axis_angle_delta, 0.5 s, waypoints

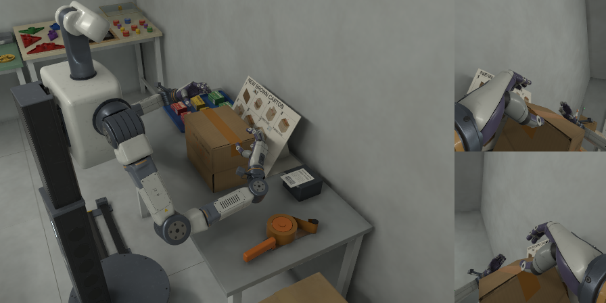R 524 -215 267, 9 100 0, 75 -7 66, 50, tips 15 14 124, 24 79 125, 6 79 125, -10 40 66, -21 39 59. L 562 167 259, -10 -100 0, -78 7 -62, 85, tips 15 3 124, 21 -96 127, 4 -97 125, -13 -98 122, -28 -98 106. Base. Camera -278 -1224 1154, 47 65 -59, 81 -58 0

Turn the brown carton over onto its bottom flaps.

right position: -0.1 0.0 0.0; rotation: 0.88 -0.07 0.46 0.1; gripper: 5.0; thumb: 0.0 0.0 0.0; ring: 0.0 0.0 0.0; little: 0.1 -0.1 -0.1
left position: -0.1 -0.1 0.1; rotation: 0.97 0.16 0.15 0.3; gripper: 8.5; thumb: 0.0 0.0 0.0; index: 0.1 -0.5 -0.2; middle: 0.0 0.0 0.0; ring: 0.0 0.0 0.0; little: 0.0 0.0 0.0
base: 0.2 1.5 -2.4
